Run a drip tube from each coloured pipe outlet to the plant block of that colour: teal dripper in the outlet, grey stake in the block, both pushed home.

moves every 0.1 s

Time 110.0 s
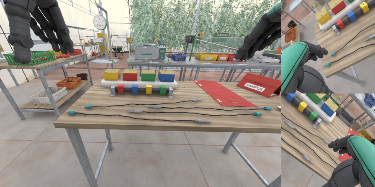C527 R565512306500600500491500600096t515488623i521606624m504606625r487607622l472604602e616502223 L458510299499600500508500400096t515512623i521394624m504394625r487393622l472396602e393502239 E496511

hold
R500497499 L500497499
R500491498e500491497 L500491498e501500508
R500484497501500500500e500482494 L500484497501500500500e501497512
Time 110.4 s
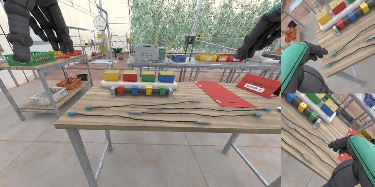C527 R565511307500600500491500600096t515488623i521606624m504606625r487607622l472604602e616503224 L458509300499600500508500400096t515512623i521394624m504394625r487393622l472396602e393504241 E496511

R500477497e499473491 L500477497e502490509
R500474497e497470493 L499474497e504487508
R500473499e497469494 L499473499e505485507
R500475500e497470494 L500476501e505483504
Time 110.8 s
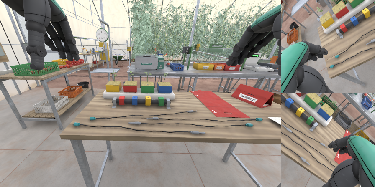C523 R564513313500600501491499600096t515488623i521606624m504606625r487607622l472604602e615503227 L458511306500600501508501400096t515512623i521394624m504394625r487393622l472396602e394512251 E496511

R500478501e498472494 L500478501e504483502
R500479500e498474495 L500479500e504484501
R500480500e499475495 L500480500e503484501
R500481500e499475496 L500481500e503484501
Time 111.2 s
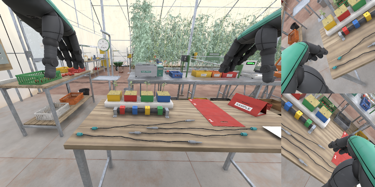C521 R564515318500600501491499600096t515488623i521606624m504606625r487607622l472604602e613503231 L457513311499600501508501400096t515512623i521394624m504394625r487393622l472396602e395516257 E496511

R500480501e499474496 L500480500e503484500
R500479501e498474496 L500479501e504484501
R500479501e498475496 L500480501e504484501
R500480501e498476497 L500481501e504485502
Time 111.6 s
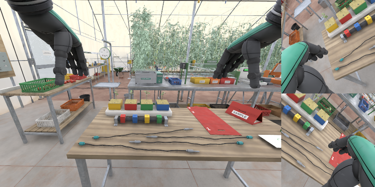C518 R564518324500600501491499600096t515488623i521606624m504606625r487607622l472604602e612503234 L457516317500600501508501400096t515512623i521394624m504394625r487393622l472396602e396520263 E496511

R500482501e499477497 L499482501e504486502
R500482501e499477498 L499482501e505487503
R500483501e500478499 L500484502e505489504
R500487501e501479499 L500488502499500500500e504492504
